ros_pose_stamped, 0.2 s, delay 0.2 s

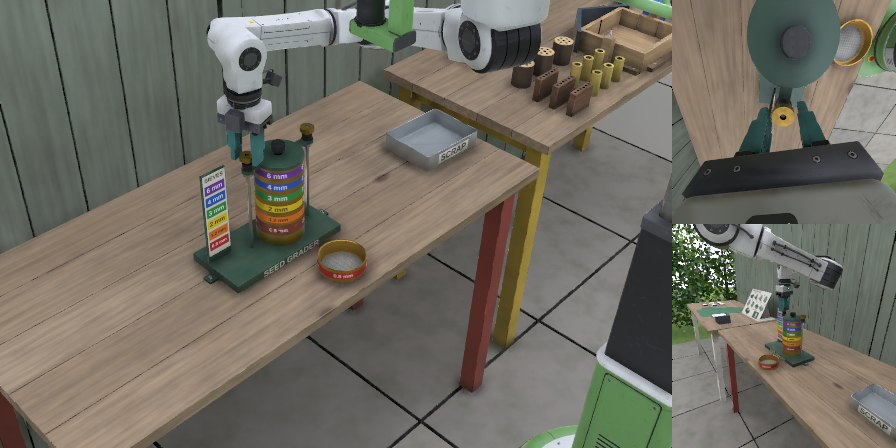R 716 240 260, 0 0 -100, -95 -33 0, 38. Base. Camera -408 1129 1201, 55 -56 -62, -71 -71 1
pose: {position: {x: 0.7156, y: 0.2395, z: 0.2596}, orientation: {x: -0.815, y: 0.580, z: 0.000, w: 0.002}}
gripper: {position: 0.0377}
base: {forward: 0.0000, left: 0.0000, turn_left: 0.000}

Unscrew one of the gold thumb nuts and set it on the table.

pose: {position: {x: 0.7159, y: 0.2396, z: 0.2594}, orientation: {x: -0.806, y: 0.591, z: 0.000, w: 0.001}}
gripper: {position: 0.0167}
base: {forward: 0.0002, left: -0.0002, turn_left: 0.000}
